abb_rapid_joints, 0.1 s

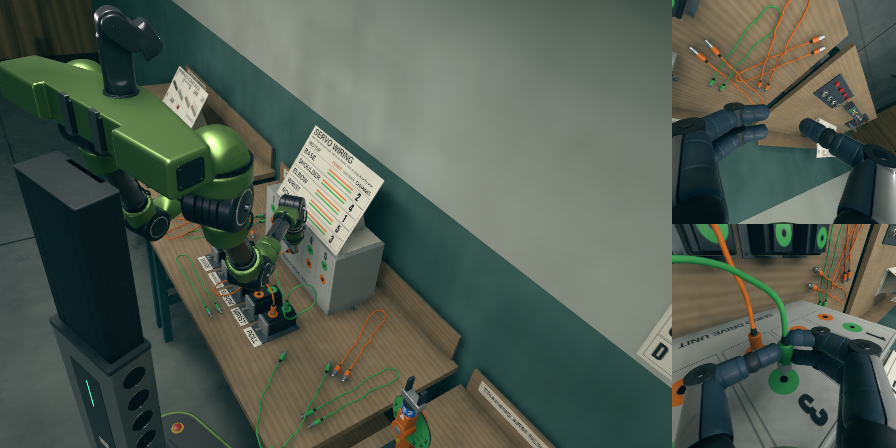R joints -21 21 75 -6 -89 -49, 627 35 193, 34 56 -76, 18 75 64, 5, tips 0 -11 125, 12 12 130, -12 13 130. L joints 6 13 104 -62 -97 -88, 572 422 344, 33 41 -85, -37 88 29, 30, tips 0 24 129, 12 -23 131, -12 -23 131. Torso joints 824. Base. Camera -517 -889 1359, 69 43 -59, 59 -80 11
T_ROB_R: MoveAbsJ [-20.8,21.2,74.8,-5.8,-89.3,-48.5], vmax, fine, tool0;
T_ROB_R: g_MoveTo 5.5;
T_ROB_R: Set_thumb [0.0,-10.5,124.7];
T_ROB_R: Set_index [11.5,11.5,130.0];
T_ROB_R: Set_middle [-11.5,12.5,130.3];
T_ROB_L: MoveAbsJ [5.8,13.2,104.3,-62.4,-96.9,-87.5], vmax, fine, tool0;
T_ROB_L: g_MoveTo 29.6;
T_ROB_L: Set_thumb [0.0,23.9,129.3];
T_ROB_L: Set_index [11.5,-22.6,130.5];
T_ROB_L: Set_middle [-11.5,-23.2,130.8];
Set_torso [824.0];
Set_base [0.0,0.0,0.0];

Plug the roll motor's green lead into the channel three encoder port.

T_ROB_R: MoveAbsJ [-20.9,21.1,74.9,-5.8,-89.3,-48.5], vmax, fine, tool0;
T_ROB_R: g_MoveTo 0.0;
T_ROB_R: Set_thumb [0.0,4.3,114.0];
T_ROB_R: Set_index [11.5,-3.4,120.7];
T_ROB_R: Set_middle [-11.5,-2.6,120.7];
T_ROB_L: g_MoveTo 30.0;
T_ROB_L: Set_thumb [0.0,23.8,129.3];
T_ROB_L: Set_index [11.5,-22.8,130.6];
T_ROB_L: Set_middle [-11.5,-23.3,130.9];
Set_base [0.1,0.0,0.0];
